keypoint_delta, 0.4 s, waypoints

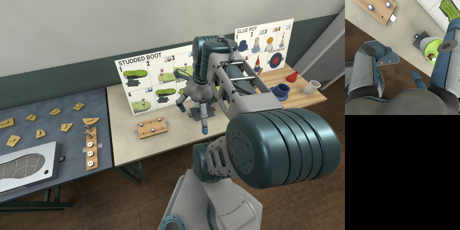R 96 490 352, 1 100 0, 98 -1 19, 82, tips 0 -49 158, 124 0 138, 0 53 158, -124 0 138. Base. Head 25 57. Camera 1493, 0 84 54, 100 0 0

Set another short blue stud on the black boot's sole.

R413542489567498462429500538t500520470i500500500m500480472r501500501 B500500500
